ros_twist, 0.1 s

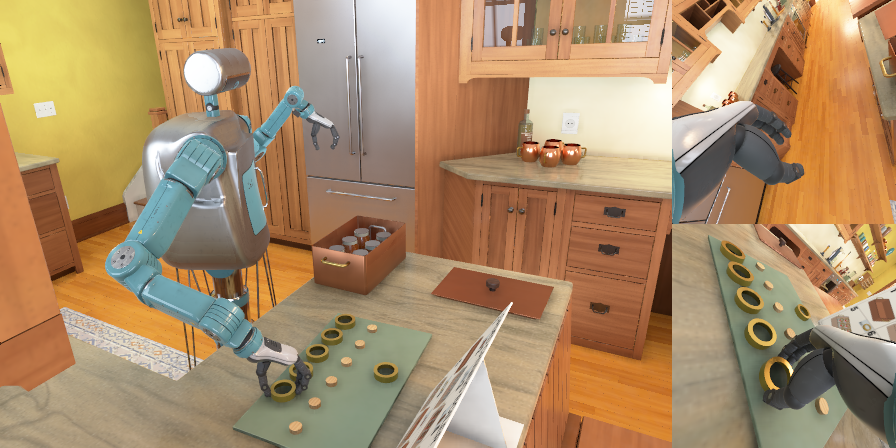R 249 -586 28, -1 0 -100, 98 20 -1, 48, tips 15 15 125, 24 78 125, 6 78 125. L 326 474 322, 0 0 -100, -99 -15 0, 44, tips 15 -18 124, 24 -76 125, 6 -76 126. Base. Camera 408 -1462 735, -3 93 -36, 100 1 -5

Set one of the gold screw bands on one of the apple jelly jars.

right_twist: {linear: {x: 0.040, y: 0.061, z: 0.159}, angular: {x: 0.00, y: 0.00, z: 0.17}}
right_gripper: {position: 0.033}
right_thumb: {thumb_x: 0.000, thumb_y: 0.000, thumb_z: 0.000}
right_index: {index_x: 0.000, index_y: 0.000, index_z: 0.000}
right_middle: {middle_x: 0.000, middle_y: 0.000, middle_z: 0.000}
left_twist: {linear: {x: 0.000, y: 0.000, z: 0.000}, angular: {x: 0.00, y: 0.00, z: 0.00}}
left_gripper: {position: 0.044}
left_thumb: {thumb_x: 0.000, thumb_y: 0.000, thumb_z: 0.000}
left_index: {index_x: 0.000, index_y: 0.000, index_z: 0.000}
left_middle: {middle_x: 0.000, middle_y: 0.000, middle_z: 0.000}
cmd_vel: {linear: {x: 0.000, y: 0.000}, angular: {z: 0.00}}
